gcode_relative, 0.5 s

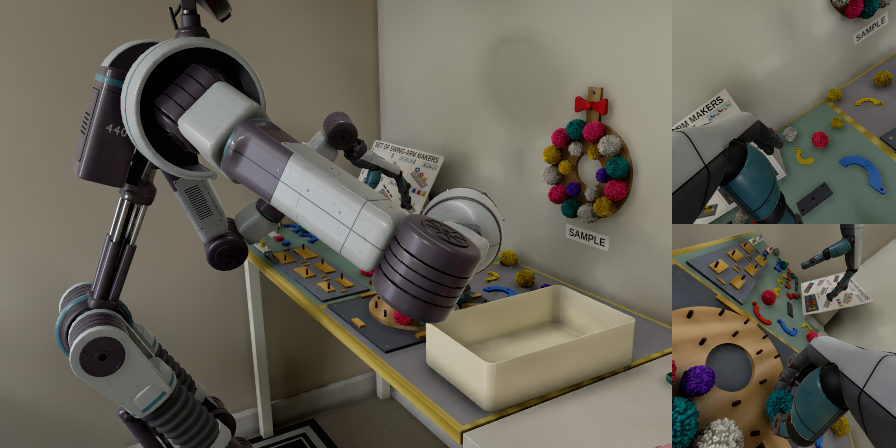R 612 -197 50, 25 -6 -97, 26 96 0, 30, tips 20 32 153, 34 82 155, 8 82 155. L 641 173 151, 0 1 -100, -100 0 0, 119, tips 21 14 152, 30 -130 154, 6 -130 154. Base. Camera -213 -1273 620, 42 86 -29, 89 -45 -5

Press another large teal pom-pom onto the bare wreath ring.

T1 G91 G1 X0.0 Y0.0 Z0.0 A0.0 B0.0 C0.0 S43.9
T1 M100 (thumb) -1.9 -25.8 3.7
T1 M100 (index) 1.9 17.5 1.8
T1 M100 (middle) 0.3 17.4 2.7
